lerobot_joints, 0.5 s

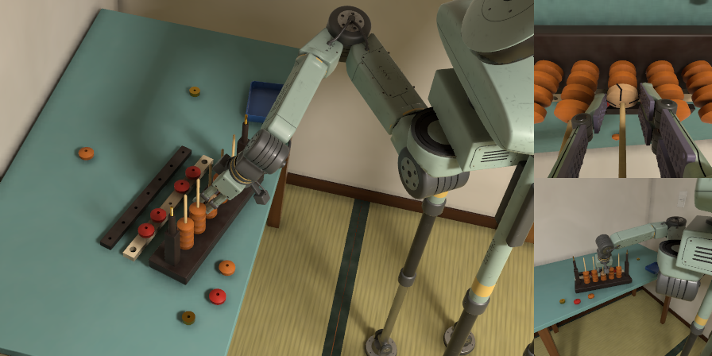R joints 80 102 -90 135 -112 85 -81, 652 -147 840, 38 -32 -87, 65 76 0, 38. Torso joints 609. Base. Camera 886 1045 2300, -19 -63 -75, -98 21 7
{"j1.pos": 79.6, "j2.pos": 101.9, "j3.pos": -90.2, "j4.pos": 135.1, "j5.pos": -111.6, "j6.pos": 85.1, "j7.pos": -81.0, "grip.pos": 31, "t1.pos": 608.8, "forward.pos": 0.0, "left.pos": 0.0, "turn_left.pos": 0.0}

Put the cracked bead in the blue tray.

{"j1.pos": 79.2, "j2.pos": 102.1, "j3.pos": -90.4, "j4.pos": 135.0, "j5.pos": -111.6, "j6.pos": 85.4, "j7.pos": -80.8, "grip.pos": 26, "t1.pos": 608.8, "forward.pos": 0.0, "left.pos": 0.0, "turn_left.pos": 0.0}
